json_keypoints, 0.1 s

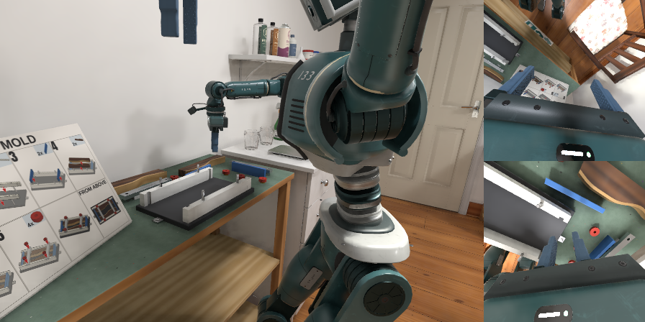R 362 -393 978, 0 0 -100, 22 -98 0, 30. L 332 252 1308, 0 0 -100, 0 100 0, 110. Base. Camera 223 721 1262, 3 -96 -28, -100 -4 4
{"right": {"points": [361.3, -393.0, 1098.4, 356.4, -368.0, 978.5, 367.3, -417.1, 978.3]}, "left": {"points": [331.7, 251.8, 1428.5, 331.6, 316.6, 1308.4, 331.6, 186.6, 1308.5]}, "base": [0.0, 0.0, 0.000]}

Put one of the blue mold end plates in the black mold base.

{"right": {"points": [329.5, -436.7, 1080.4, 329.7, -412.2, 960.4, 328.6, -461.0, 960.4]}, "left": {"points": [331.7, 251.7, 1428.5, 331.7, 316.7, 1308.5, 331.8, 186.7, 1308.5]}}
